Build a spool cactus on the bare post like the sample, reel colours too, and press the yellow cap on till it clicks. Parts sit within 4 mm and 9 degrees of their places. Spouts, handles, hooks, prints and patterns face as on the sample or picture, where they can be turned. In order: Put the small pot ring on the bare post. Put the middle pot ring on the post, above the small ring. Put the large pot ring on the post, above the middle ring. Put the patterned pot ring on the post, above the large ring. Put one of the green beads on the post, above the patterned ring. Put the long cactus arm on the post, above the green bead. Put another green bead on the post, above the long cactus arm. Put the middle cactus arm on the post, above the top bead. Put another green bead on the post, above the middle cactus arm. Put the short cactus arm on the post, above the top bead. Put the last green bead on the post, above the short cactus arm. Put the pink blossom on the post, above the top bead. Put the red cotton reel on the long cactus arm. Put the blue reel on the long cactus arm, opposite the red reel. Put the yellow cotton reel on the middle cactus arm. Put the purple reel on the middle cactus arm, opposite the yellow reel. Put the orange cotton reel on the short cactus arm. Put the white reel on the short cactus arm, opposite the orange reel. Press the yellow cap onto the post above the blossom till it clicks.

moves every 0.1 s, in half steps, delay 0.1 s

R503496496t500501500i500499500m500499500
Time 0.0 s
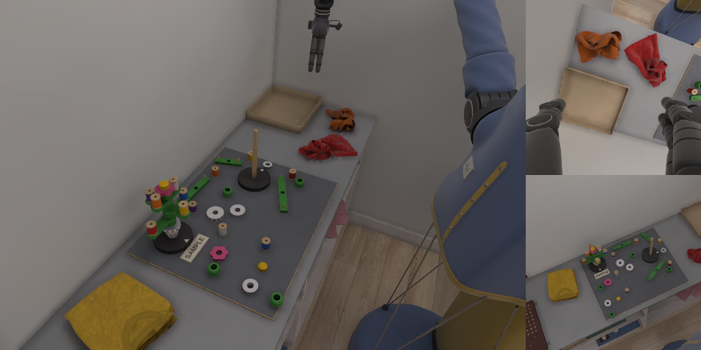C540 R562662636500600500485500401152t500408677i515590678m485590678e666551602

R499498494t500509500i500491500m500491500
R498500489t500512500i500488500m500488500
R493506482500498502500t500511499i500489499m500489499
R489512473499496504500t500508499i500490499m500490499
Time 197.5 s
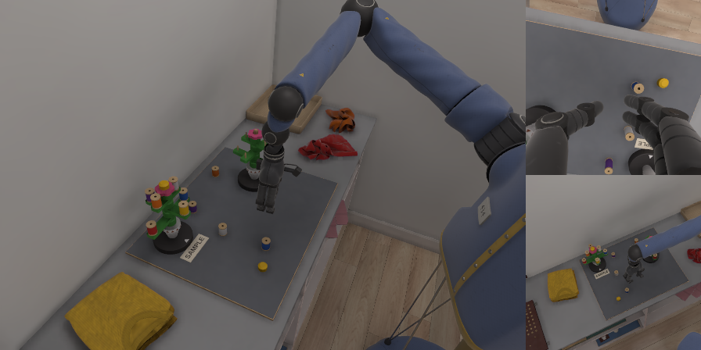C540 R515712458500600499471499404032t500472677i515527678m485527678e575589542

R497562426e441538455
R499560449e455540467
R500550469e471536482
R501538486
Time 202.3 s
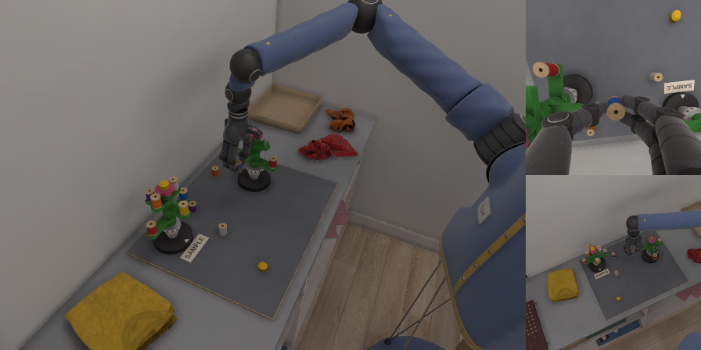C540 R487696498500600498444499417017t500480676i515520678m485519678e582585548

R474464595502516500500e509472494
R482474598502514500500e512484500
R492490600502514502500e514504513
R507514593502514502500e518520526
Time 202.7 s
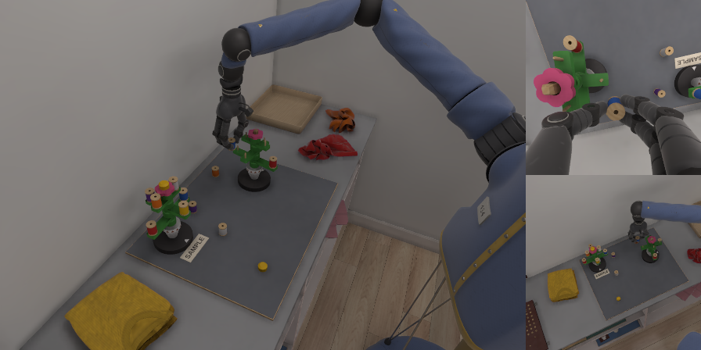C540 R481689519500600498435499424017t500480676i515520678m485519678e585580548

R520534579502512500500e519530530
R524542557502510500500e515532527
R522542535502506500500
R516530515
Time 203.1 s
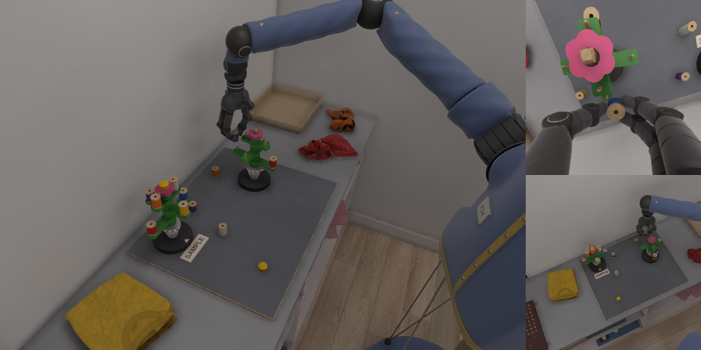C540 R484697538500600499428499431017t500480676i515520678m485519678e591586555

R508520503
R502508498
hold
hold
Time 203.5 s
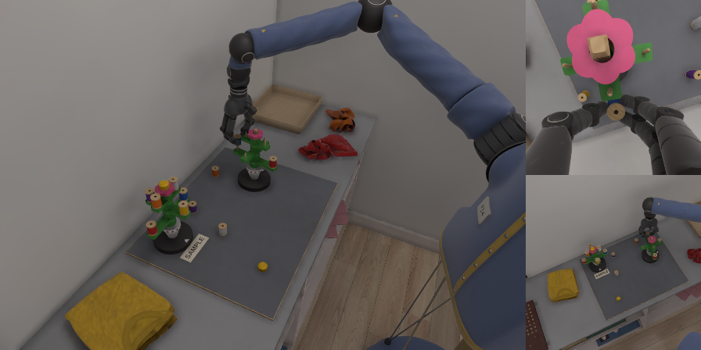C540 R485701540500600499428499431017t500480676i515520678m485519678e592588556

R502496498
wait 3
R502500498498502502500
R502504500496502501500
R504506501
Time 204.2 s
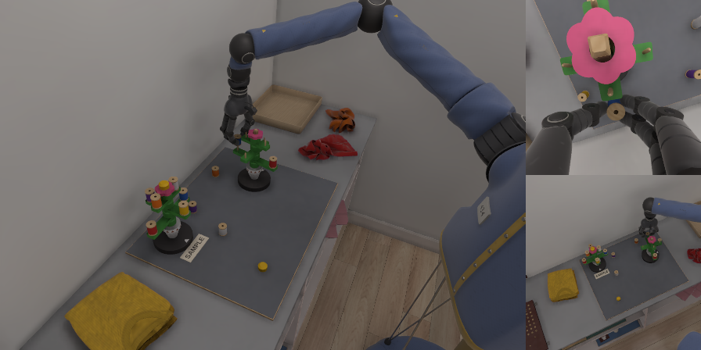C540 R485702540499600498427498431017t500480676i515520678m485519678e592588557

R502506498
R503506496
R500508498
R502508498
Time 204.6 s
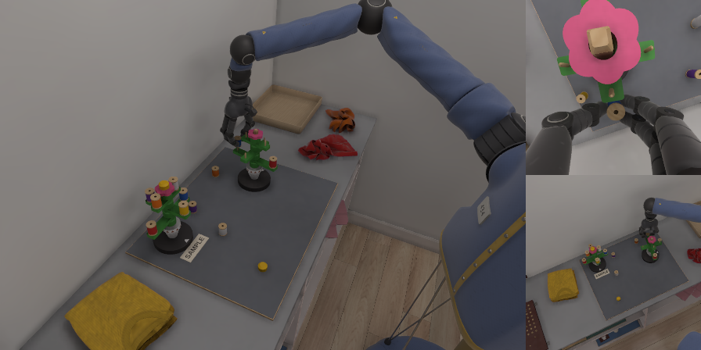C540 R486704540499600497427497432017t500480676i515520678m485519678e592590557

R502508498
R502510498
R501510496
R501510496
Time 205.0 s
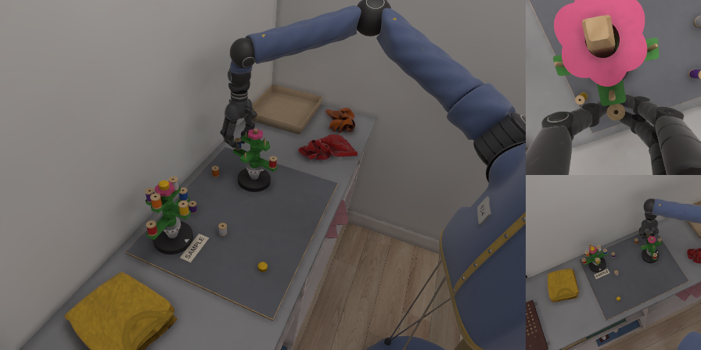C540 R486707540499600497427497432017t500480676i515520678m485519678e592592558

R501506496
R502502498
hold
hold
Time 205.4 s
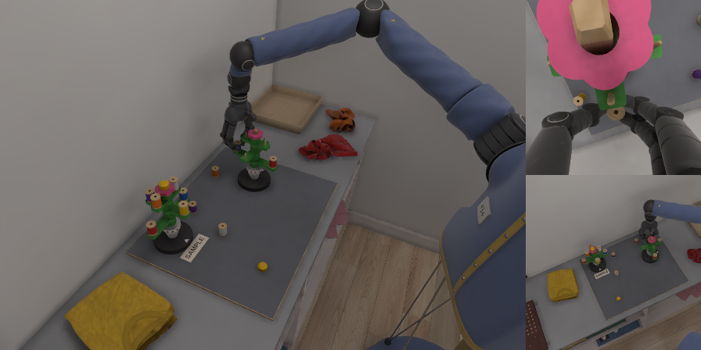C540 R485709540499600497427497432017t500480676i515520678m485519678e591592558

hold
Rt500505498i500495498m500496499
Rt500501500i500499500m500499500
Rt500498500i500502500m500502500
Rt500497500i500503500m500503500
Rt500496500i500504500m500504500
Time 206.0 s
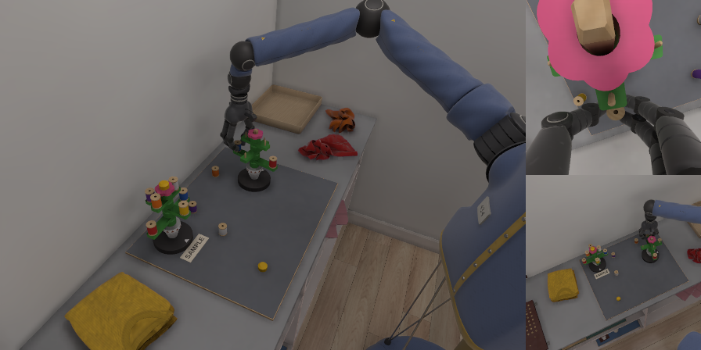C540 R485709540499600497427497432021t500478677i515522678m485521678e591592558

Rt500495500i500505500m500505500
Rt500496500i500503500
Rt500497500m500503500
hold
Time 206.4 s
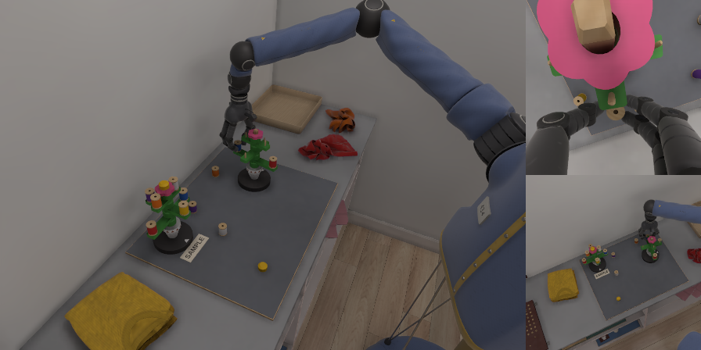C540 R485709540499600497427497432031t500473677i515526678m485526678e591592558

hold
R503490496
R502480498
R503468507e499486494
R505458519500498500500
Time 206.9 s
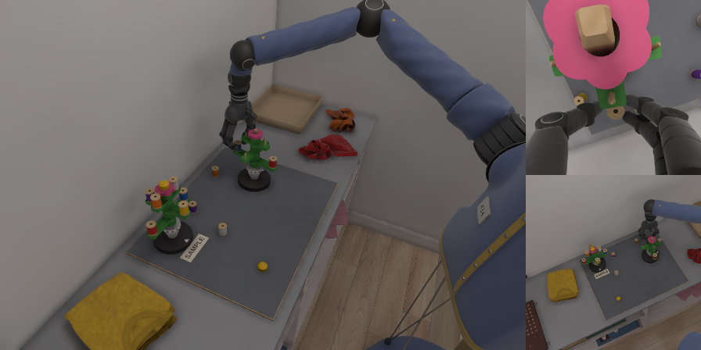C540 R486707540499600497427497432032t500472677i515526678m485526678e592590558

R509462530500490500500
R513476541500478500500
R514490545502470500500
R514502545502466500500
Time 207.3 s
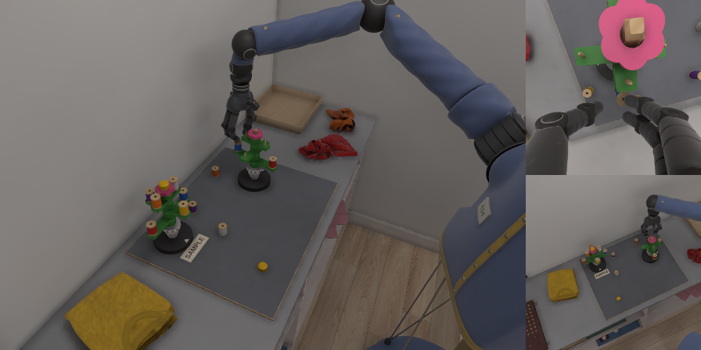C540 R487701547499600497433497426032t500472677i515526678m485526678e595588558

R513510539502464500500
R515514537502464500500e498500500
R516520534502464500500e499510504
R517524530502464500500e502528513
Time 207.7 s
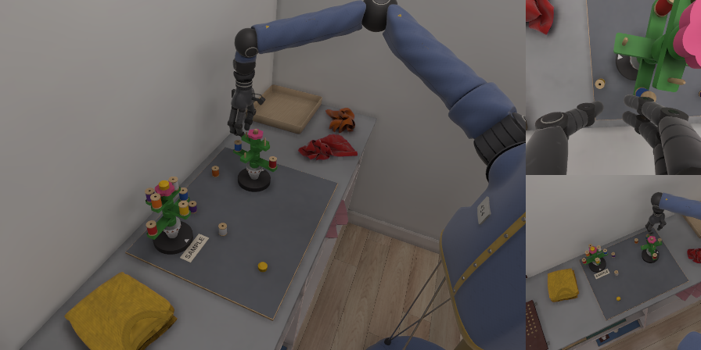C540 R490703556500600497455498411032t500472677i515526678m485526678e597588560

R518532526502466500500e501538516
R517536519500464500500e501536514
R517538509500464500500e501540514
R518540503502464500500e505540515
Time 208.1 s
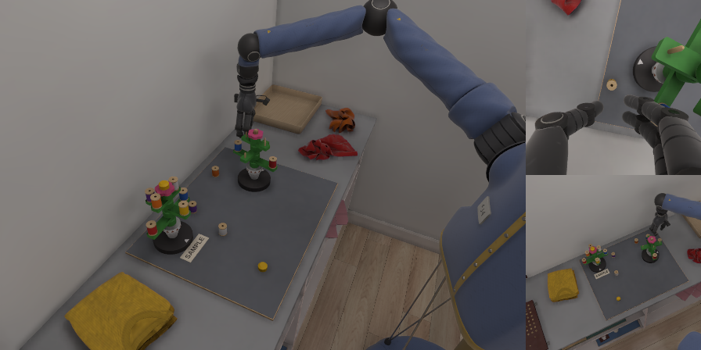C540 R493710563501600498481498402032t500472677i515526678m485526678e599593563

R516540499502466500500e501528508
R515542495502466500500e501528508
R513542494502468502500e500540512
R511542494500470502500e498538510
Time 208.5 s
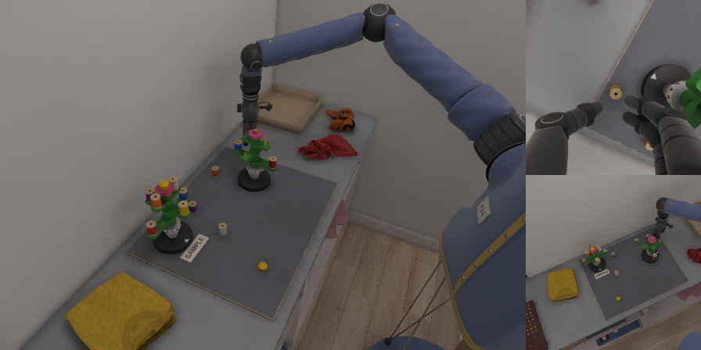C540 R496720563501600499507499400032t500472677i515526678m485526678e600599566

R509536494500478500500e495532505
R505524495e492520501
R503514496
R501502496500500502500
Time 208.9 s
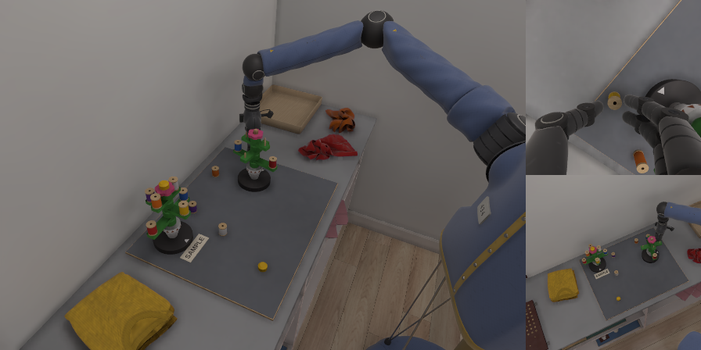C540 R498729562501600499523499403032t500472677i515526678m485526678e600605567

hold
R502496498
hold
hold
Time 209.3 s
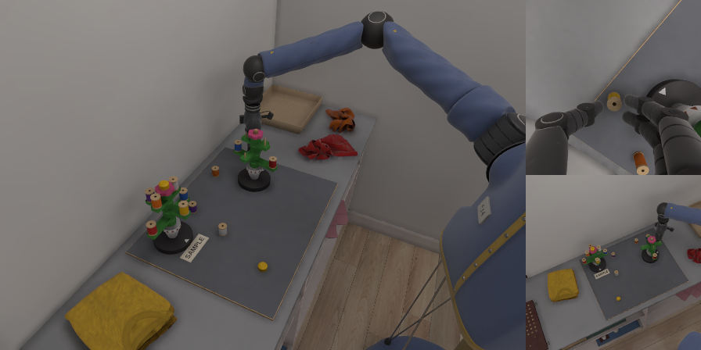C540 R498729562500600499523499403032t500472677i515526678m485526678e601605568

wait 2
R502506498
R502518498e490526500
R500526498e493542505
R502528498
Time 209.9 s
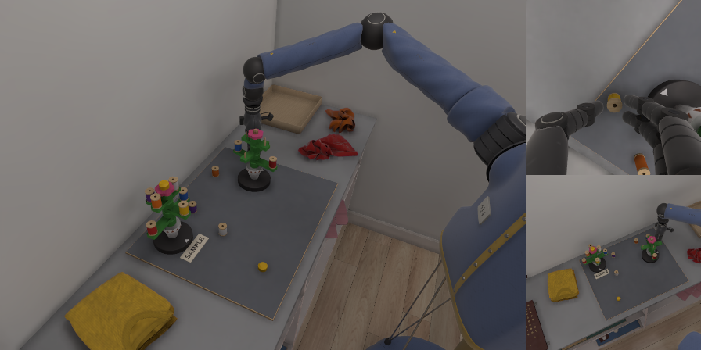C540 R498732562500600499523499403032t500472677i515526678m485526678e600609568

R502522498
R501512496
R501502496
hold
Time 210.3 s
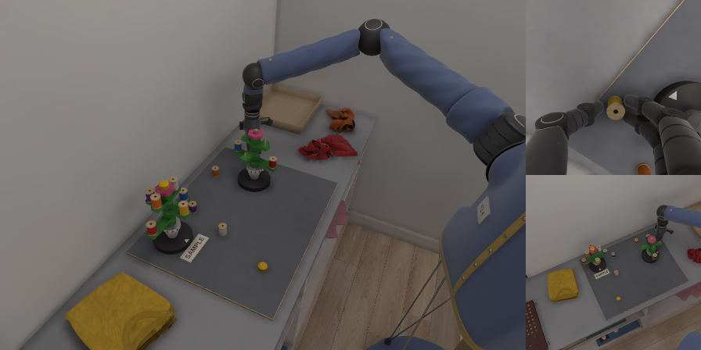C540 R498737562500600499523499403032t500472677i515526678m485526678e600612569

hold
Rt500508500i500492500m500492500
Rt500502500i500499500m500499500
Rt500505498i500496499m500496499
Rt500505500i500495500m500495500
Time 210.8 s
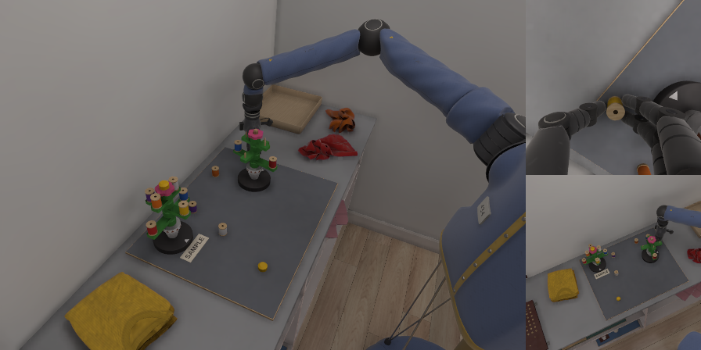C540 R498737562500600499523499403024t500476677i515523678m485523678e600612569

Rt500504500i500495500m500496500
Rt500503501m500496501
Rt500502499i500499499m500499499
R502498498t500506497i500496498m500496498
Rt500511496i500492497m500493497
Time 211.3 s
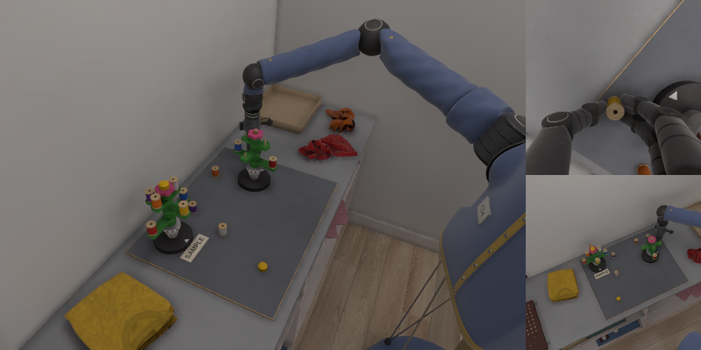C540 R498737562500600499523499403019t500479677i515520678m485520678e600612569

Rt500510496m500492497
R503490496t500510496i500491497
R503478496m500491497
R500456498500498500500
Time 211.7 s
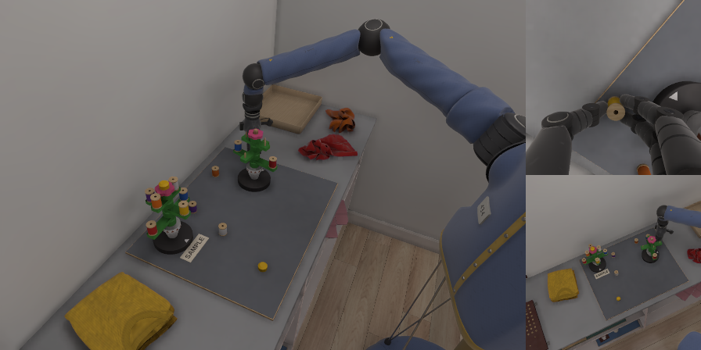C540 R498737562500600499523499403016t500481676i515520678m485520677e600611569

R500434498500496500500
R501414494500488500500
R504406491500474498500e502456490
R506398487500464498500e502450488
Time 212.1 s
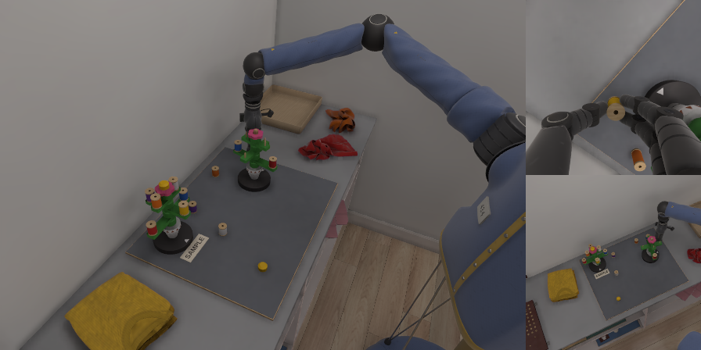C540 R498722562500600499530499405016t500481676i515519678m485519677e603603569

R510398481500462500500e506448489
R515402472500462500500e510454492
R521408465500462498500e512458492
R527418454500462498500
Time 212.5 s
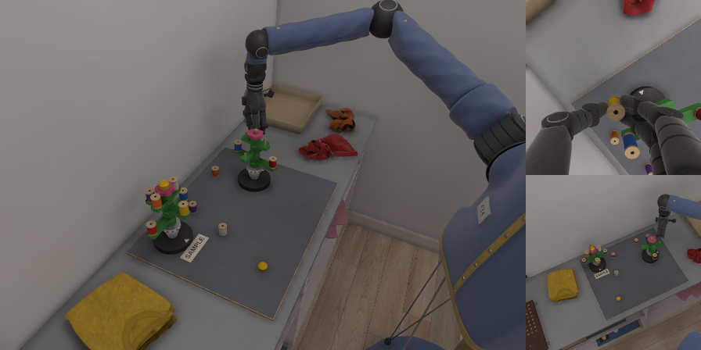C540 R499703558500600499553499415016t500481676i515519678m485519677e606595568

R536432439500462498500
R539454434500468498500e519470497
R536480439500478498500e514466492
R526500456500486498500e505482495
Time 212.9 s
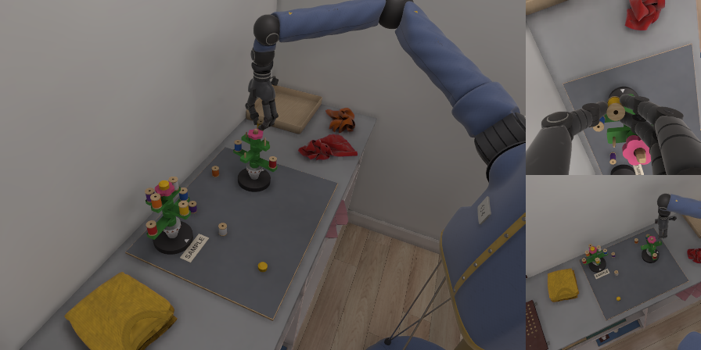C540 R506689547501600500573499432016t500481676i515519678m485519677e612587568

R515512476
R506514489
R503506496498500500500
R503500496
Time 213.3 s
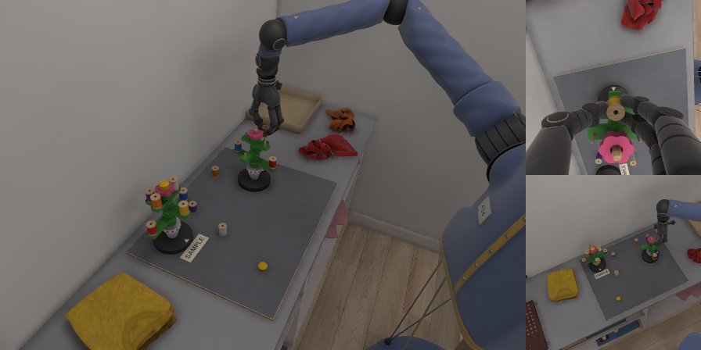C540 R510691541501600500578499437016t500481676i515519678m485519677e612584567

hold
hold
hold
hold
hold
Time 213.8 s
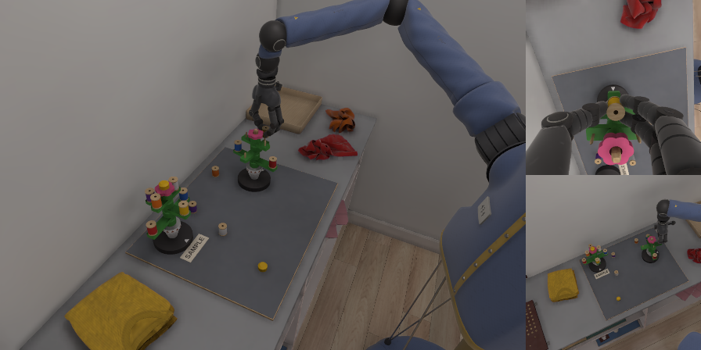C540 R510692541502600499578498437016t500481676i515519678m485519677e613585567

R500500498498500500500
R500504498498500498500
R500506498
R501506496
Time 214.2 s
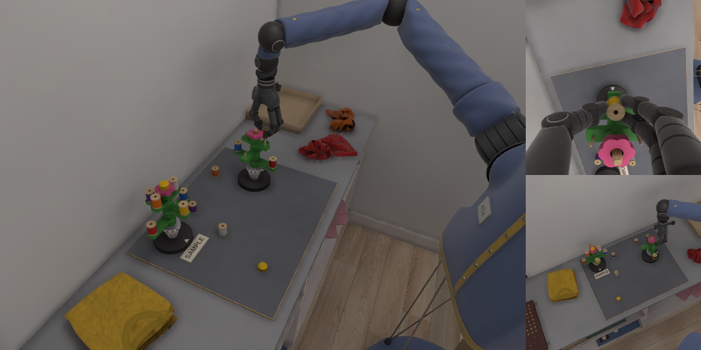C540 R510693541503600498578497437016t500481676i515519678m485519677e612585567

R501506496
R503506496e494504499
R502506498e494504499
R502508498e496504499
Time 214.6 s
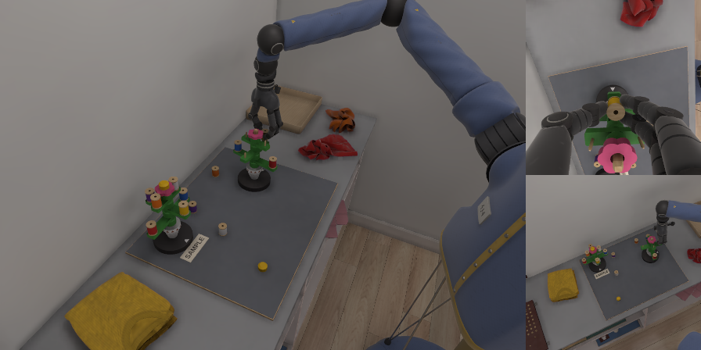C540 R510695541503600498578497437016t500481676i515519678m485519677e611586567

R502510498e494510501
R500510498e494510501
R500510498
R502508498
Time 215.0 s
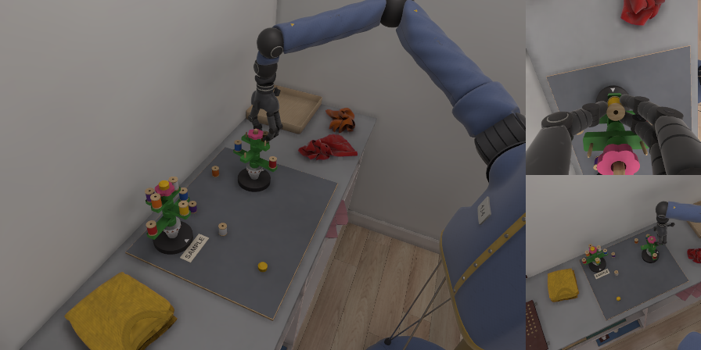C540 R509698541503600498578497437016t500481676i515519678m485519677e611587567

R502502498
hold
hold
Rt500505499i500496499m500496499
Rt500501500i500499500m500499500
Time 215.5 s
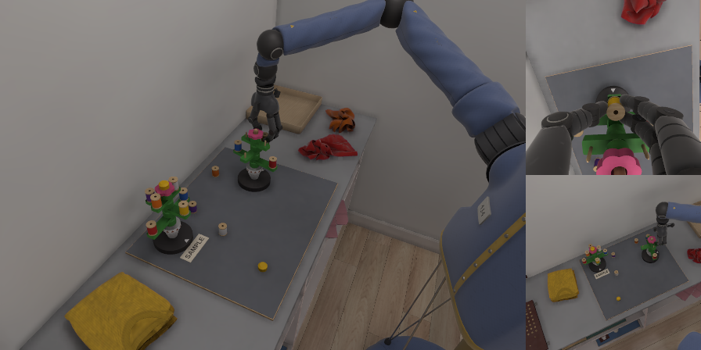C540 R510699541503600498578497437016t500481676i515519678m485519677e611587567

Rt500499500i500502500m500502500
Rt500498500i500503500m500503500
Rt500496500i500504500m500504500
Rt500494500i500505500m500505500
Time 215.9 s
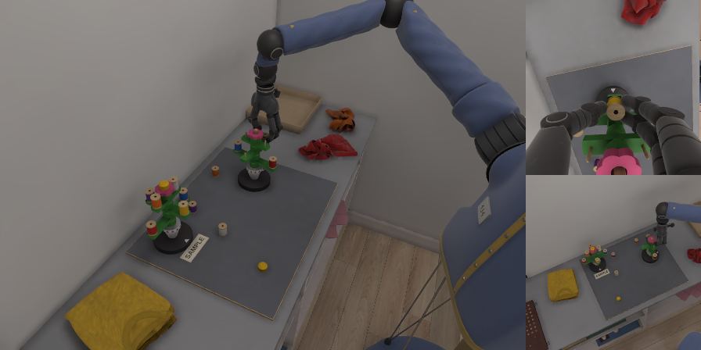C540 R509699541503600498578497437023t500478676i515523678m485523678e611587567

hold
hold
Rt500498500
hold
R503490496
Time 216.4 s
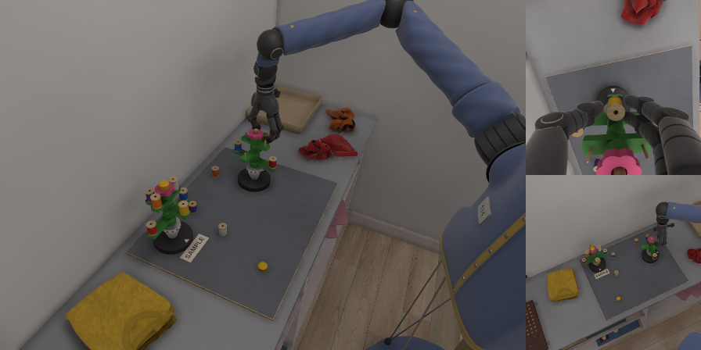C540 R510699541503600498578497437032t500472676i515526678m485526678e611587567

R503480494
R504460491
R505440487
R499424473
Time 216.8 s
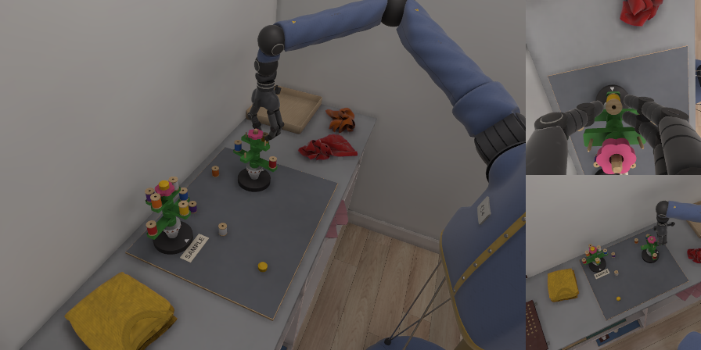C540 R510694540502600498578497437032t500472676i515526678m485526678e611586567

R487418459e483456472
R470428444e464434451
R452452430e444444441
R437478425e427472442
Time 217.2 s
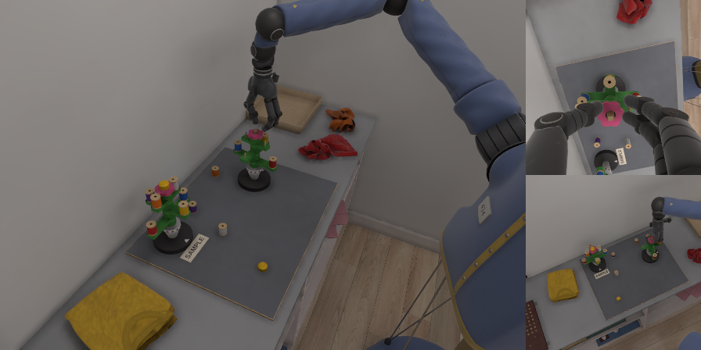C540 R504677529502600499578497437032t500472676i515526678m485526678e606572558

R429500424e420494447
R426516427e418508448
R426526429500500502500e420514449
R427534432
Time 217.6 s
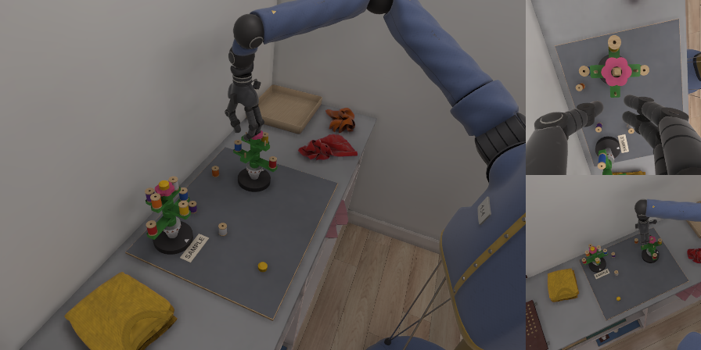C540 R489680515503600499578497437032t500472676i515526678m485526678e593571548

R429540434
R430550440
R431558445
R432564449501500504500
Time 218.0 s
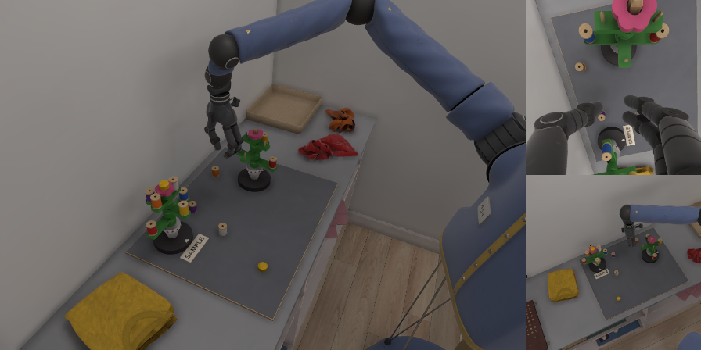C540 R472692500503600499578497437032t500472676i515526678m485526678e571578533

R435570453
R441574458
R444576461
R448580464
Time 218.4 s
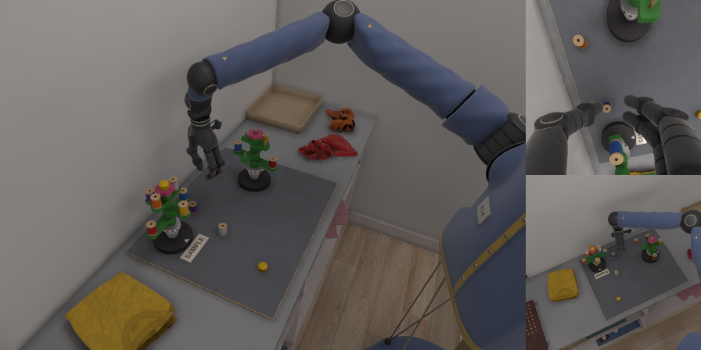C540 R458708491503600499578497437032t500472676i515526678m485526678e558589522

R453580467
R464574473
R475562479
R486544487
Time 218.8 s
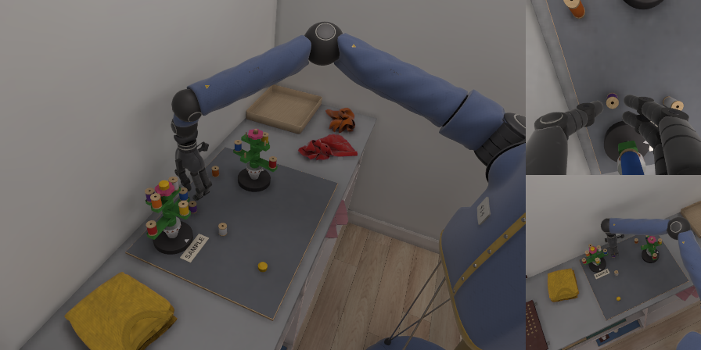C540 R449725485502600499578498437032t500472676i515526678m485526678e549601513

R495528495
R500514498
R502504498
hold
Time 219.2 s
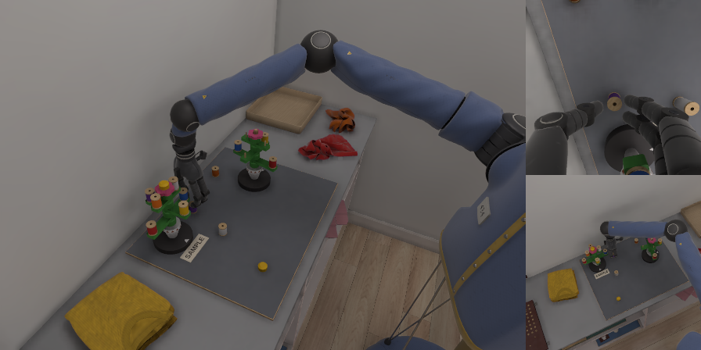C540 R448729484502600499578498437032t500472676i515526678m485526678e548604513

R500498498
hold
hold
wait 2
R502506498
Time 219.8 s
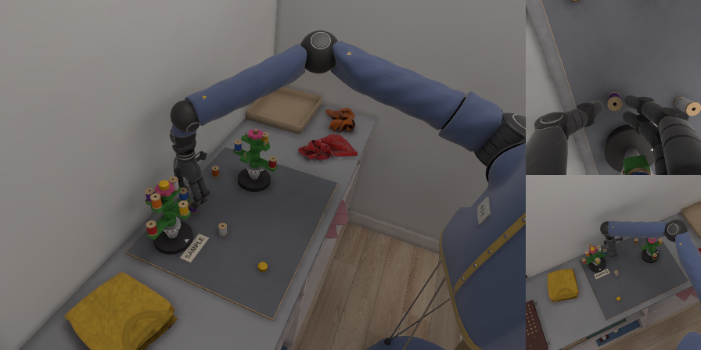C540 R448730484501600499578498437032t500472676i515526678m485526678e548604513

R502518498
R503526496
R503528496
R503522496e494536501
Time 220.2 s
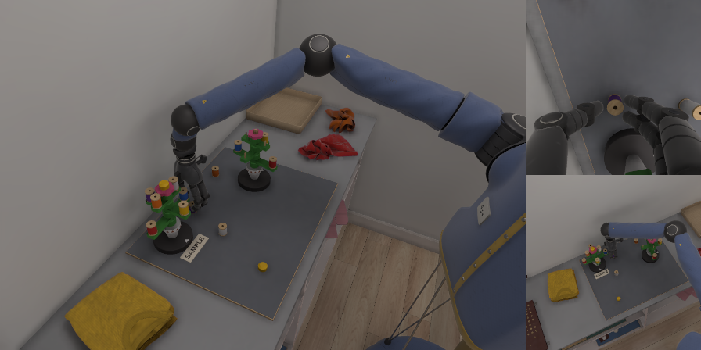C540 R448734484502600499578498437032t500472676i515526678m485526678e547607513

R502514498e495536503
Re496528501
hold
hold
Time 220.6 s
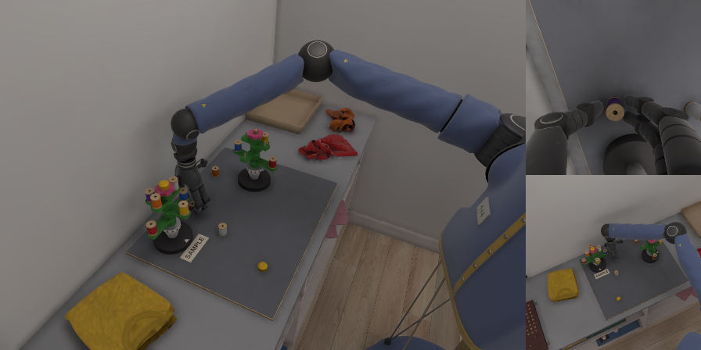C540 R448737484501600499578498437032t500472676i515526678m485526678e547612514

hold
Rt500508500i500492500m500492500
Rt500511500i500489500m500489500
Rt500501500i500499500m500499500
Rt500504499i500497499m500497499
Rt500508497i500494498m500494498
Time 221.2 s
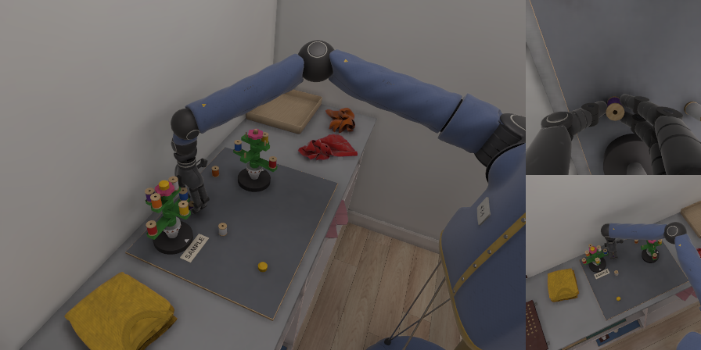C540 R448737484501600499578498437020t500478677i515520678m485520678e547612514

Rt500512496i500490497m500491497
R502492498
R502482498m500491497
R506464501
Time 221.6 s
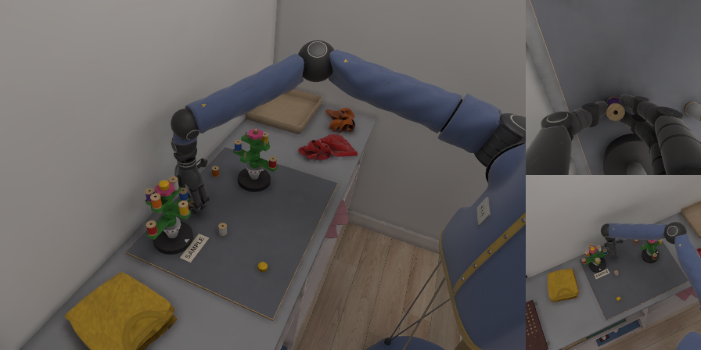C540 R448737484501600499578498437017t500480676i515519678m485519677e547611514

R515446507
R528432515500504500500
R538424523500512500500
R551422534500516500500e540458546
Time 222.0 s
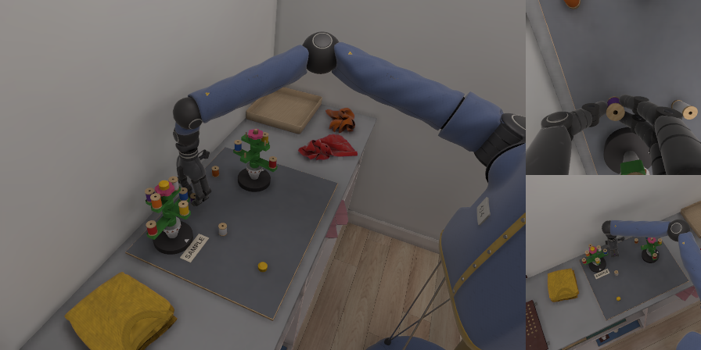C540 R452725487501600499576499435017t500480676i515519678m485519677e553603522

R556422537500516498500
R558422537500516498500
R558424537500516498500
R558422537500518498500e552450538
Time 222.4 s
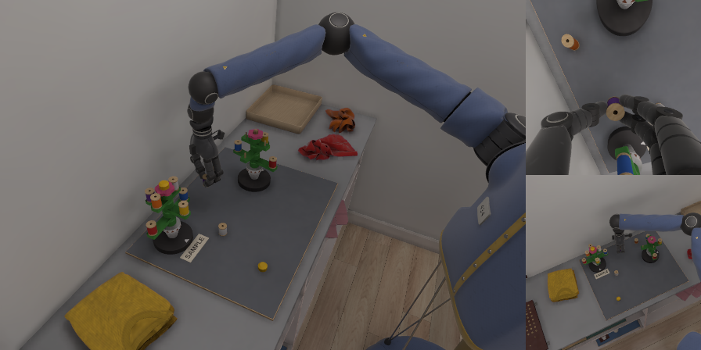C540 R464709495500600500567499426017t500480676i515519678m485519677e565593534

R556422537498518498500e550438526
R558422537498516498500e553450530
R562432540500516498500e556470539
R567448545500516498500e560472540
